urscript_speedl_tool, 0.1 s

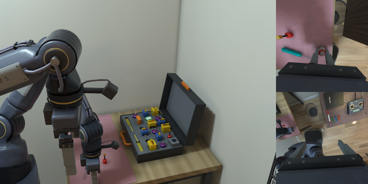R -138 414 504, 0 100 0, 12 0 -99, 110. L -165 837 851, 0 100 0, 17 0 -99, 22. Base. Camera 1669, 0 47 88, 100 0 0

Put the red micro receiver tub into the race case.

speedl(in_tool([0.005, 0.002, 0.002, 0.00, 0.00, 0.00]), a=5) # right
rq_move(0) # right
speedl(in_tool([0.019, -0.012, -0.159, 0.00, 0.00, 0.00]), a=5) # left
rq_move(228) # left
set_base([0.000, 0.000, 0.00])
